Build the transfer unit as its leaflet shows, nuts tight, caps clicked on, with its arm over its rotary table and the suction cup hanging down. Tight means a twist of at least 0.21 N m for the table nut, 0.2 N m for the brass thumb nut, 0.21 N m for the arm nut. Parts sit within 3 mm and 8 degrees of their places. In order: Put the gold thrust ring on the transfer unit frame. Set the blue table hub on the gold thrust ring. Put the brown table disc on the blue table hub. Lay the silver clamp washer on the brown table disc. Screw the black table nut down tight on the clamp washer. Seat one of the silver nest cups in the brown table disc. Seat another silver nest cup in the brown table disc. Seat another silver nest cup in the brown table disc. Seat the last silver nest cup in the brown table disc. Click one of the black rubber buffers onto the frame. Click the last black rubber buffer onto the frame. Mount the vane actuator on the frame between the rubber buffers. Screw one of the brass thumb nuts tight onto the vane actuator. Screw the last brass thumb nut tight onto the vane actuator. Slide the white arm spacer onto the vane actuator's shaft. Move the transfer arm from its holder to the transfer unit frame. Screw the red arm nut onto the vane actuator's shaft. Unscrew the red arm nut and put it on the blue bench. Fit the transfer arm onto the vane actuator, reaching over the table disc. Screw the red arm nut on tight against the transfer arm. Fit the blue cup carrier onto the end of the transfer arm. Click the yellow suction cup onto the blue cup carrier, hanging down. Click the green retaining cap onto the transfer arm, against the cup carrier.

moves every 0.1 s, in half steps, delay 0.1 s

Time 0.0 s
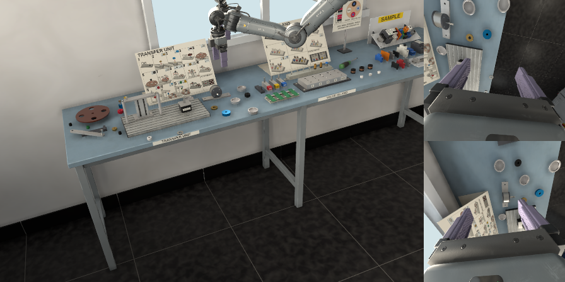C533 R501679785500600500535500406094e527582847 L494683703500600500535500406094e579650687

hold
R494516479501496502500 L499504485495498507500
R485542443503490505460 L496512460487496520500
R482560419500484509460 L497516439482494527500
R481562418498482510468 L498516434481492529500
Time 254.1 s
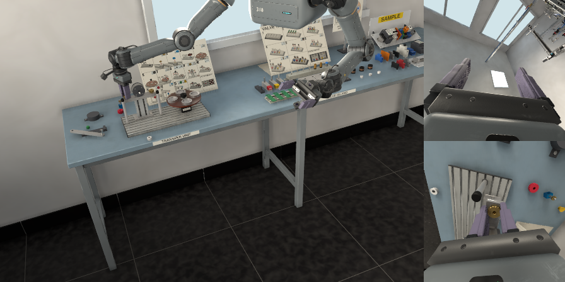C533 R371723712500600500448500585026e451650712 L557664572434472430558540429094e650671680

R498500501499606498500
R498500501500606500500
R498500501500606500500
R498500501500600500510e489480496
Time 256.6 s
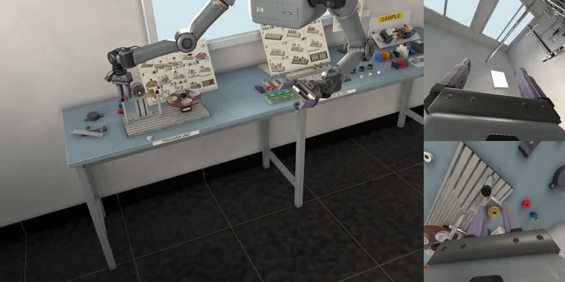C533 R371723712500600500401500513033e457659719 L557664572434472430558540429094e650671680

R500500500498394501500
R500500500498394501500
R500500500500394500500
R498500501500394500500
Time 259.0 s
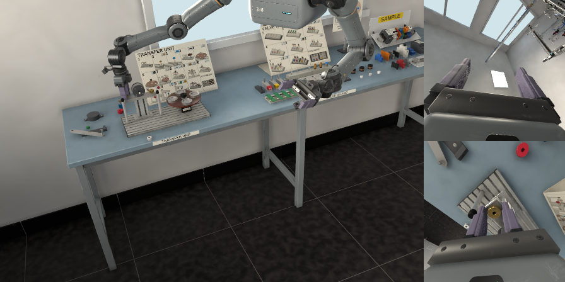C533 R371723712500600500494500600033e444644736 L557664572434472430558540429094e650671680

R500498500500394500500e492486502
R500500500500402500500
R499500498500438500500
R498498501500478500500
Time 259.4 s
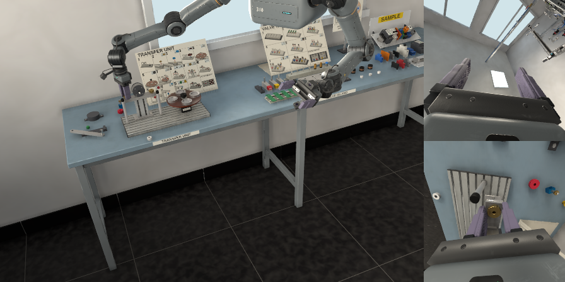C533 R371723712500600500428500569033e442641736 L557664572434472430558540429094e650671680

hold
R500500500500502500467
hold
R500500500500500500500
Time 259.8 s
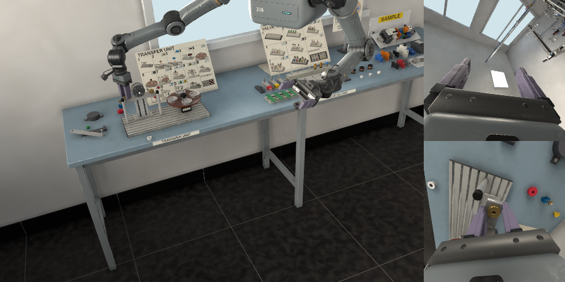C533 R371723712500600500425500566033e442641736 L557664572434472430558540429094e650671680

hold
hold
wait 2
R500500500500546500500
R500500500500590500500
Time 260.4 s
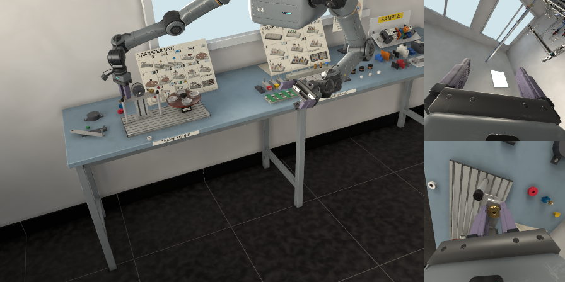C533 R371723712500600500428500569026e442641736 L557664572434472430558540429094e650671680

R500500500500606500500
R500500500500606500500e515524499
R500500500500606500500
R500500500500608500500
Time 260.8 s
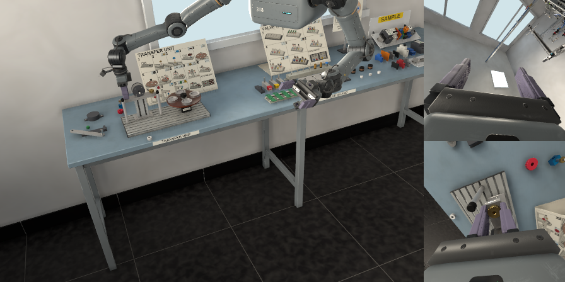C533 R371723712500600500500500600026e445646736 L557664572434472430558540429094e650671680

R500500500500608500500e519530493
R500500500500606500500
R500500500500606500500
R500500500500606500500e526532485
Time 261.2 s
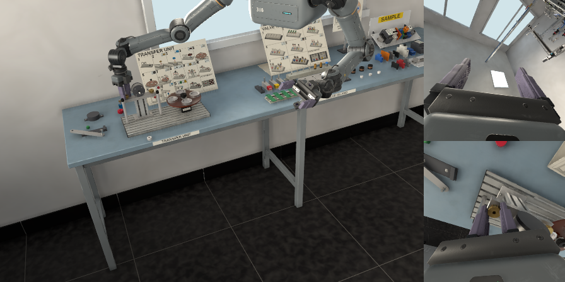C533 R371723712500600500573500569026e449652734 L557664572434472430558540429094e650671680

R500500500499608498500
R500500500499608498500
R500500500500606500500
R500500500502606499500
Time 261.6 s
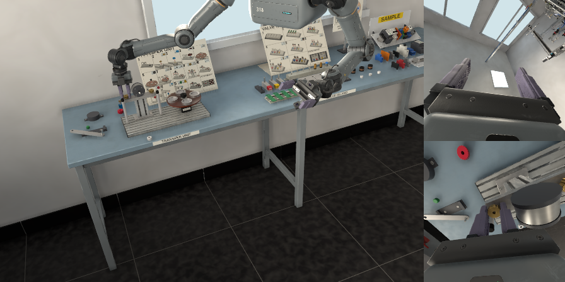C533 R371723712500600499600500494026e455659730 L557664572434472430558540429094e650671680

R500500500502606499500
R500500500500606500500
R500500500500606500500
R500500500500606500500
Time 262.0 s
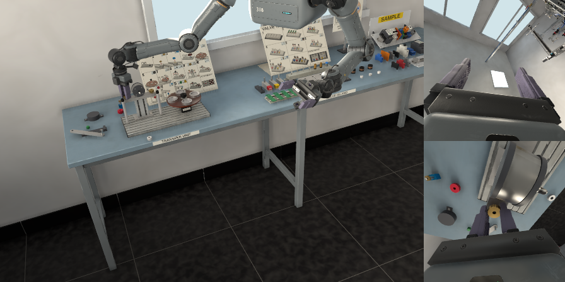C533 R371723712500600500564500423026e459662727 L557664572434472430558540429094e650671680

R500500500500606500500
R500500500500606500500
R500500500500606500500
R500500500500606500500
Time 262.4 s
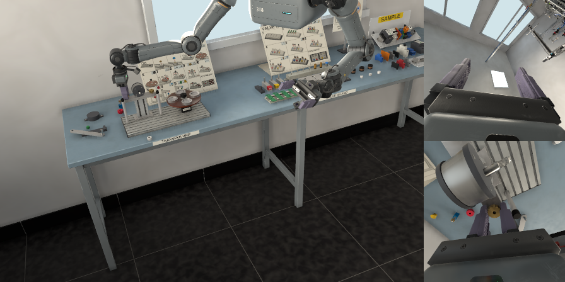C533 R371723712500600500488500401026e461664725 L557664571434472430558540429094e650671680

R500500500500606500500
R500500500500606500500
R500500500500606500500
R500500500500606500500
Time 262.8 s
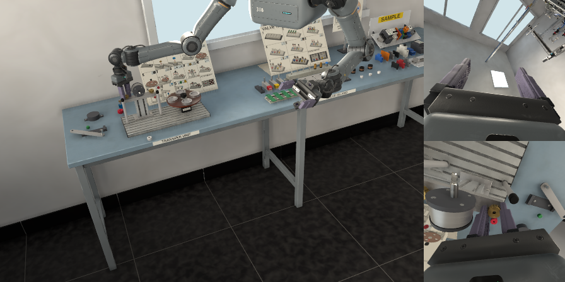C533 R371723712500600500419500441026e460662722 L557664572434472430558540429094e650671680

R500500500500606500500
R500500500499606498500
R500500500499606498500
R500500500500604500500
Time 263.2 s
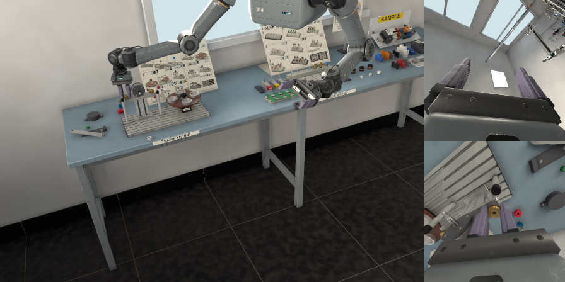C533 R371723712500600499402500518026e456658718 L557664572434472430558540429094e650671680

R500500500500592500500
R500500500500578500500
R500500500502558499500
R500500500500542500500
